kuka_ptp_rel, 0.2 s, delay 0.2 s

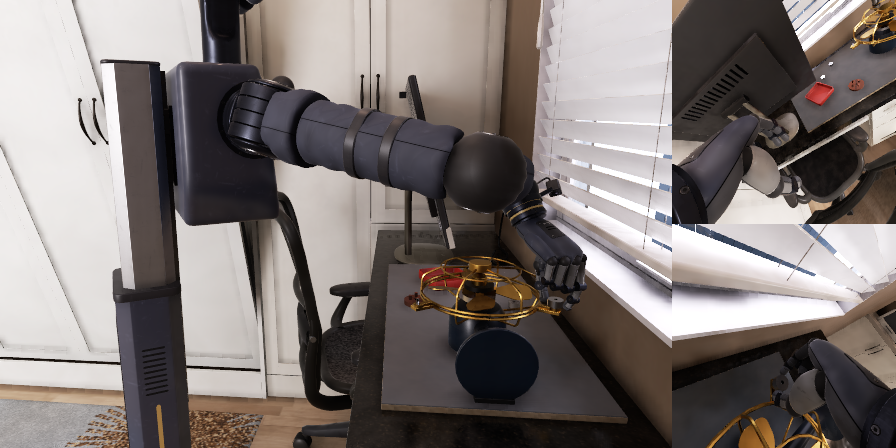R joints 70 60 -82 104 49 -106 127, 528 -408 143, 0 0 -100, 8 -100 0, 15, tips 12 26 124, 15 67 125, 7 45 64, -10 43 56, -22 41 51. L joints 91 98 -72 134 97 -66 8, 410 322 325, 0 0 -100, -87 49 0, 56, tips 15 -11 125, 24 -82 125, 6 -82 125, -10 -40 66, -22 -39 59. Torso joints 712. Base. Camera -117 -932 454, 41 88 -23, 91 -42 -2

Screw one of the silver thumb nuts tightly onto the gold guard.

R: PTP_REL {A1 -0.39, A2 3.42, A3 -0.29, A4 2.68, A5 -2.08, A6 7.15, A7 -8.90}
R: GRIP(18.4)
R: SET_thumb({thumb_x 1.9, thumb_y -0.4, thumb_z 0.0})
R: SET_middle({middle_x -1.0, middle_y 0.5, middle_z 2.1})
R: SET_ring({ring_x 0.1, ring_y -0.2, ring_z 2.6})
R: SET_little({little_x 0.9, little_y -1.3, little_z 3.9})
L: PTP_REL {A1 -0.04, A2 -0.01, A3 -0.05, A4 -0.10, A5 0.01, A6 0.05, A7 -0.10}
L: GRIP(56.4)
